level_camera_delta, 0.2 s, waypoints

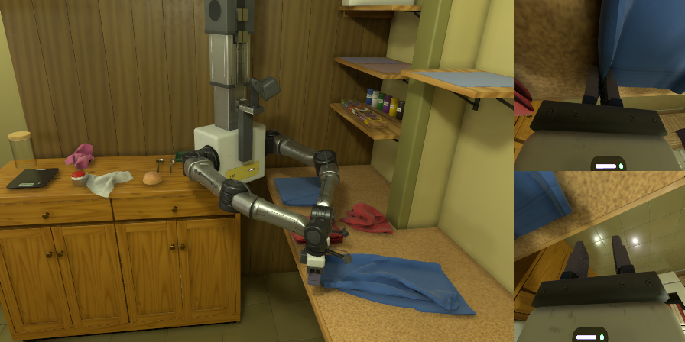R 201 802 1009, 0 100 0, -12 0 -99, 40. L 253 868 1207, 1 99 -11, 3 -11 -99, 8. Base. Camera 891, 1 39 92, 100 -2 0

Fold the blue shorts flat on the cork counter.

R500500500500500500500 L499500500500500500496 B473461500
